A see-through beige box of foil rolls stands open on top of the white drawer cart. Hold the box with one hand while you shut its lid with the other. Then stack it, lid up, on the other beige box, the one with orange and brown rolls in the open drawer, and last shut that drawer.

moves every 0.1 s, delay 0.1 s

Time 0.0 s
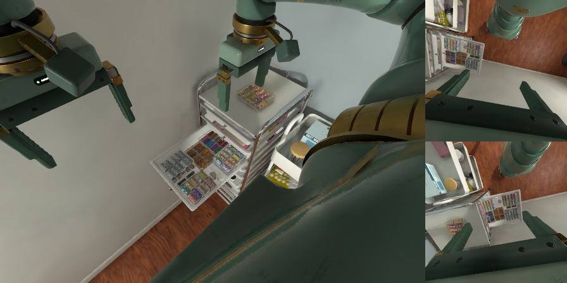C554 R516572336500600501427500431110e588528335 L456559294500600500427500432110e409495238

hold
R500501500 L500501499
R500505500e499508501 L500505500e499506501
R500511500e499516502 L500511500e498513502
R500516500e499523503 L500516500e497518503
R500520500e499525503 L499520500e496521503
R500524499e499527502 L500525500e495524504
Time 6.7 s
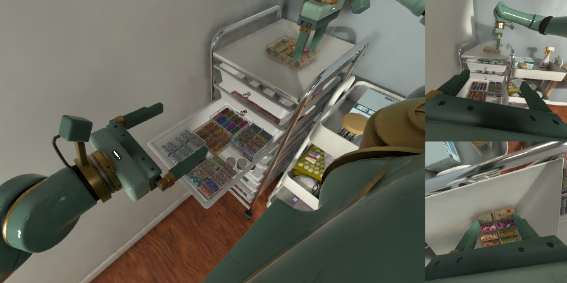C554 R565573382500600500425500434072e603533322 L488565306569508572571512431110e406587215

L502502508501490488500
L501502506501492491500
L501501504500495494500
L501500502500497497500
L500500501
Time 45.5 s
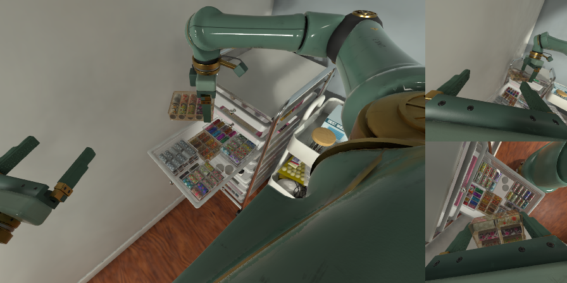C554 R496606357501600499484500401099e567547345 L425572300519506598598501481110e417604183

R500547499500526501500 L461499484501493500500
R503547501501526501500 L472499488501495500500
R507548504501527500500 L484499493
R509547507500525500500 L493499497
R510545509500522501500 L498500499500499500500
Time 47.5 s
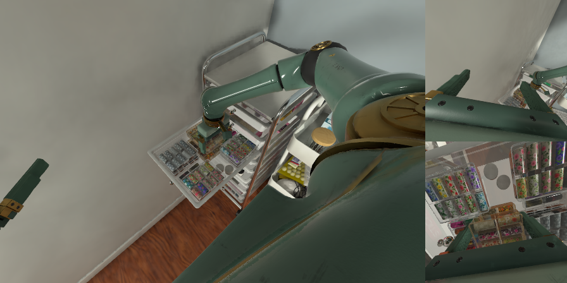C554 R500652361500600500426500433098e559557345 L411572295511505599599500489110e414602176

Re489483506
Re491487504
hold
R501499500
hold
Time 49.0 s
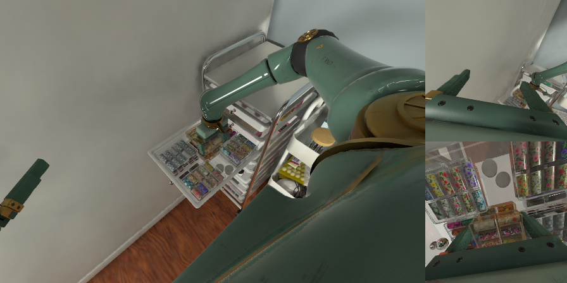C554 R499655362500600500426500433099e553554347 L411573295511505599599500489110e414602176

R500505500
R501505499
R501505499
R500505500
R500504500
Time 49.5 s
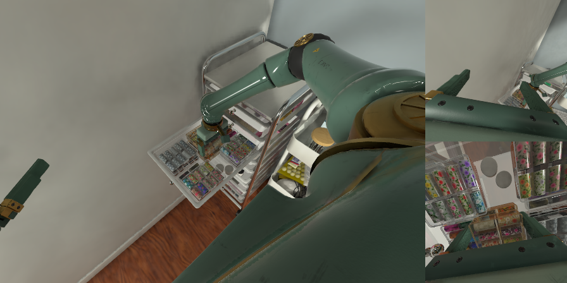C554 R499658362500600500426500433099e552556346 L411572295511505599599500489110e414602176

R500504500
R500505500
R500505499
R500505499
R501505500
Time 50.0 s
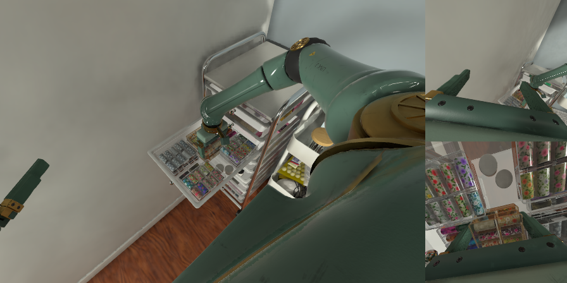C554 R499661362500600500426500433099e551558346 L411573295511505599599500489110e414602176

R501499500
hold
hold
hold
hold
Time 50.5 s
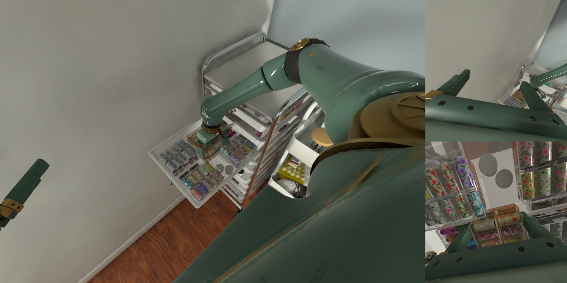C554 R499661362500600500426500433098e551558346 L411573295511505599599500489110e414602176

hold
R500499500500500500512
hold
hold
R500497500
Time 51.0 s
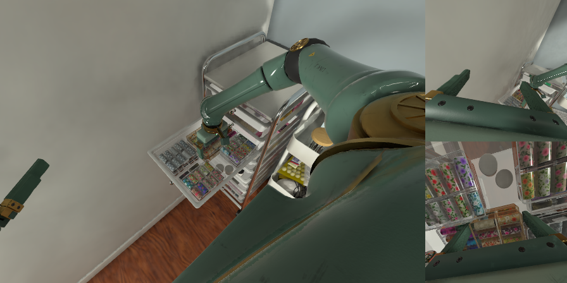C554 R499661362500600500426500433110e551558346 L411573295511505599599500489110e414602176

R500493500
R500485499
R498480497
R493478491500499500500
R487479483500498499500
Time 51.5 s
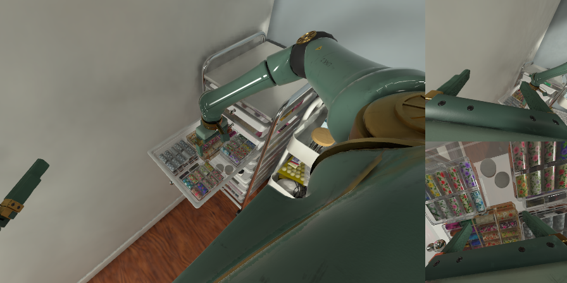C554 R498653360500600500426500432110e553554347 L411572295511505599599500489110e414602176

R480484472500496499500
R476491462501494498500
R475496456501492498500
R475499454501490498500e468501500
R476501453501490497500
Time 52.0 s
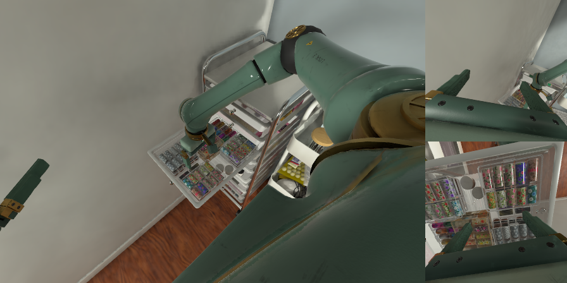C554 R486649341503600502435504424110e543553347 L411573295511505599599500489110e414602176

R476501453502490497500
R476501453502490497500
R476500453501490498500
R475500453501490498500
R476501454501490498500
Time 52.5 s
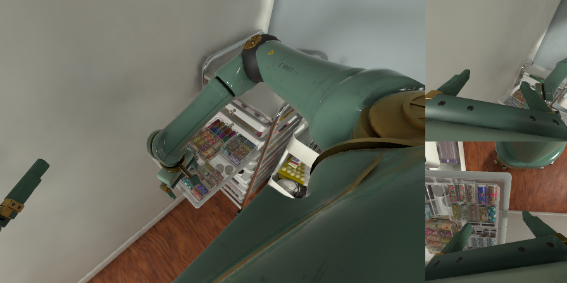C554 R472649316508600506450509414110e521556343 L411573295511505599599500489110e414602176

R478503456501491497500
R481507462501492498500
R486515473501494499500
R493523486
R498523494500499500500
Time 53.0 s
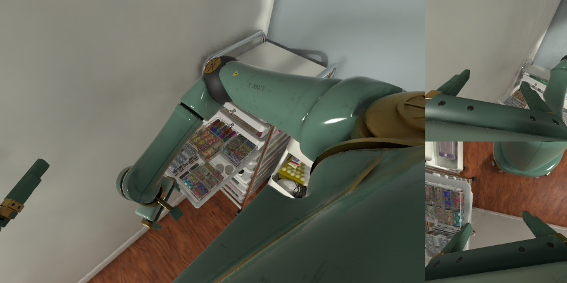C554 R464656300510599510462513409110e505563333 L411573295511505599599500489110e414602176

R500518499
R501510500
R501504500
hold
R500500500
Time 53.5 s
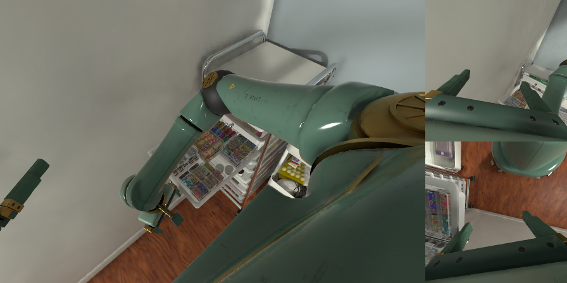C554 R464661299510599509462513408110e505567332 L411573295511505599599500489110e414602176

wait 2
R501500501
R503500503
R507500506
R510499509501501500500
R515500515502503499500
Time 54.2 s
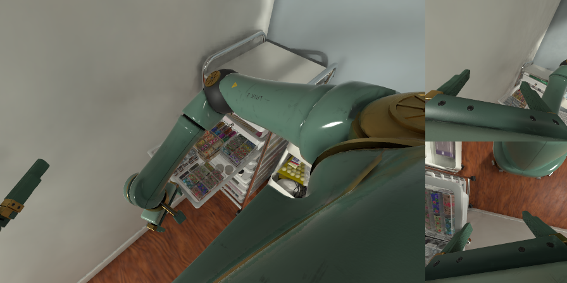C554 R466661301510599510462513408110e508567333 L411573295511505599599500489110e414602176

R521501522502504498500
R528502530503506497500e520492514
R532502535505508497500
R534503537505508497500
R535503537505508497500
